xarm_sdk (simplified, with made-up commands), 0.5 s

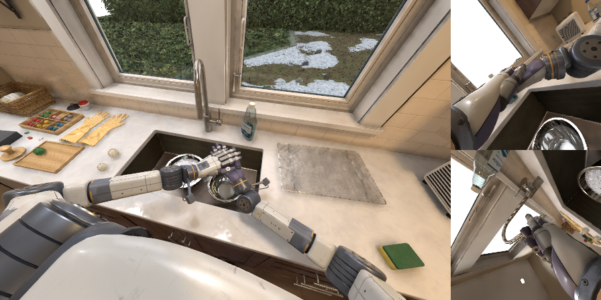R 499 168 1127, 30 36 88, 56 68 -47, 29, tips 56 104 74, 27 143 97, 4 153 102, -18 145 98, -39 121 88. L 454 168 1003, 46 -37 -81, -62 51 -59, 28, tips 55 -104 74, 27 -143 97, 5 -152 104, -18 -145 97, -40 -123 85. Base. Head 22 48. Camera 122 28 1549, 62 25 -74, 38 -93 0
right.set_servo_cartesian([498.8, 167.6, 1127.0, -28.0, 0.1, -39.2])
right.set_gripper_position(258)
right.move_thumb(55.7, 104.0, 74.3)
right.move_index(26.7, 143.2, 96.7)
right.move_middle(4.1, 153.1, 102.1)
right.move_ring(-17.7, 144.5, 97.7)
right.move_little(-39.5, 120.7, 88.1)
left.set_servo_cartesian([454.5, 168.0, 1002.5, -143.8, 0.0, -129.3])
left.set_gripper_position(251)
left.move_thumb(55.5, -104.1, 74.1)
left.move_index(27.0, -143.2, 97.1)
left.move_middle(4.8, -151.8, 103.9)
left.move_ring(-17.8, -145.3, 96.6)
left.move_little(-40.0, -123.1, 85.2)
base.move(0.0, 0.0, 0.0)
head.move(22.1, 48.1)

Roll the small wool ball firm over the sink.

right.set_servo_cartesian([499.5, 168.8, 1128.0, -28.0, 0.2, -39.3])
right.set_gripper_position(262)
right.move_thumb(55.6, 104.2, 74.5)
right.move_index(26.6, 143.3, 96.6)
right.move_middle(3.9, 153.6, 101.7)
right.move_ring(-17.5, 144.8, 97.6)
right.move_little(-40.0, 122.9, 85.0)
left.set_servo_cartesian([436.1, 197.7, 1001.1, -144.0, -0.1, -129.3])
left.set_gripper_position(247)
left.move_thumb(55.1, -103.8, 74.2)
left.move_index(26.2, -143.0, 97.3)
left.move_middle(3.8, -151.8, 103.9)
left.move_ring(-16.9, -144.3, 97.8)
left.move_little(-40.0, -123.3, 85.4)
base.move(0.0, 0.2, 0.0)
